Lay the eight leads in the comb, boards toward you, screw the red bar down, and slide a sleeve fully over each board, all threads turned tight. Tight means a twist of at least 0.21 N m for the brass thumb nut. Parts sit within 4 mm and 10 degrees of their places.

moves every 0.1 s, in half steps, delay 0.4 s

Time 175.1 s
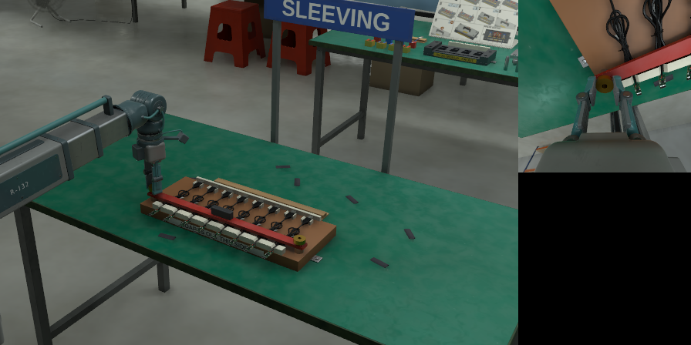C527 R433705641500600500548500412027e419649621

R500500500500654500500
R500500500500654500500
R500500500500654500500
R500500500500656500500
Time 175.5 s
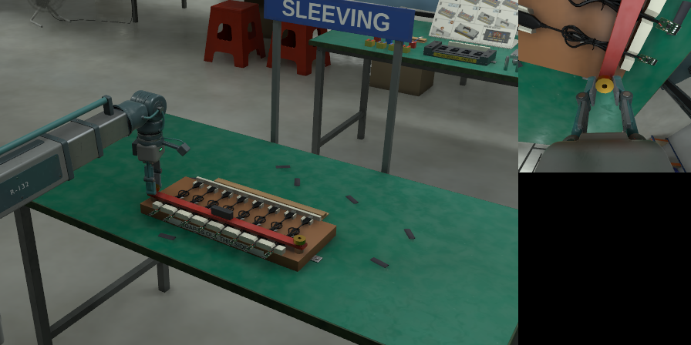C527 R433705641500600500466500406027e419649621

R500500500500656500500
R500500500500648500500
R500500500500608500500
R500500500500564500500
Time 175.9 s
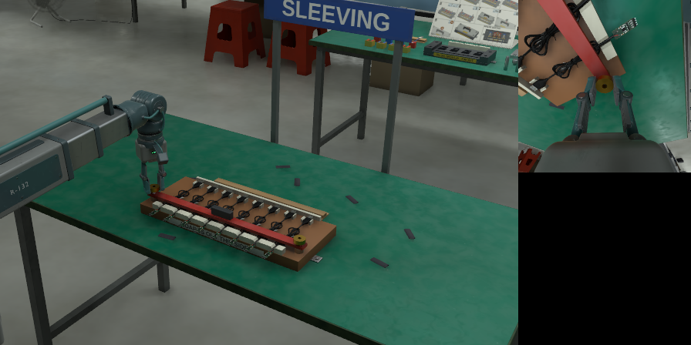C527 R433705641500600500408500461027e419650621

hold
hold
hold
hold
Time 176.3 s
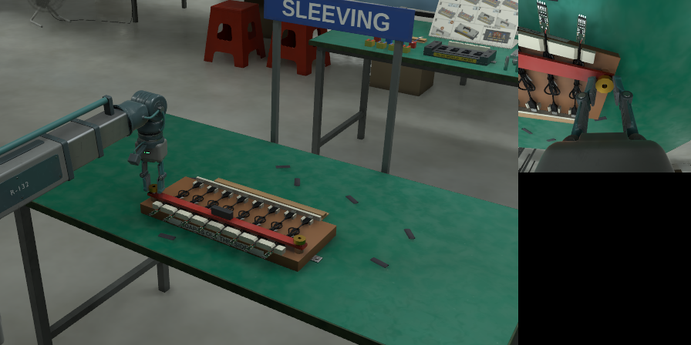C527 R433705641500600500405500532027e419650621

R500500500500498500511
R498500499500496500500
R498500499500484500500
R498500499500466500500
R500500500500426500500
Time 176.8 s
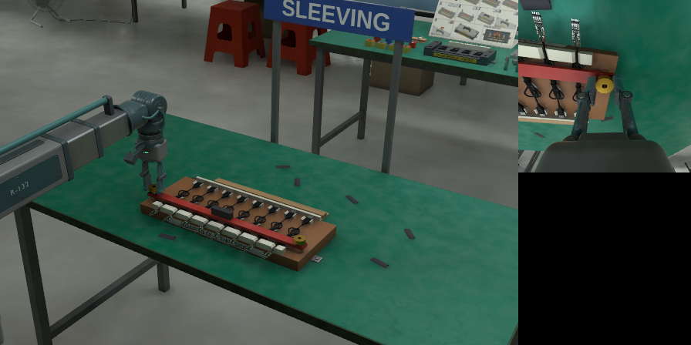C527 R433705641500600500408500539027e419650621

R500500500500386500500
R500500500500356500500
R500500500500342500500
R500500500500336500500
